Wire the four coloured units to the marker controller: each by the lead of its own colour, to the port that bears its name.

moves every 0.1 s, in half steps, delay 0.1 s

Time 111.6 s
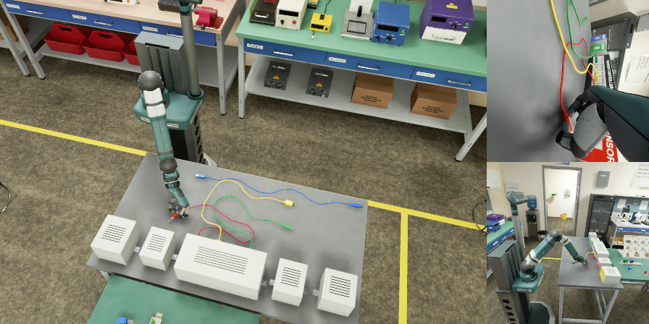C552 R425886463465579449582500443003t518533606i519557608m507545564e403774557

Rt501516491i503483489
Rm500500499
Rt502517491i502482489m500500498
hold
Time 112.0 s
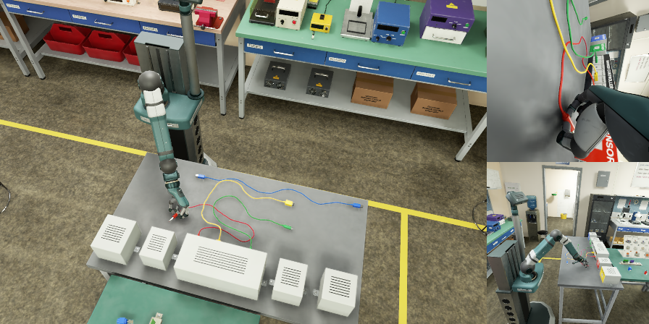C552 R425886463465579449582500443002t517534606i520557608m507545565e403774557

Ri503483489
hold
hold
hold
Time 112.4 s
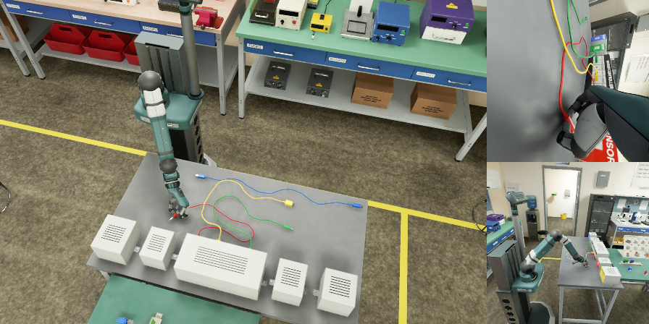C552 R425886463465579449582500443002t517534606i518557608m507545563e403774557

hold
R498508499
R498512499
R497512501
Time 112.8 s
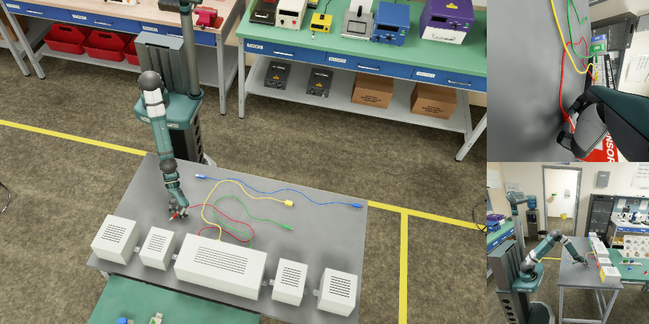C552 R425886463465579449582500443002t517534606i518557608m507545563e403774557

hold
hold
R495492496506498506500
R496472492511494510500
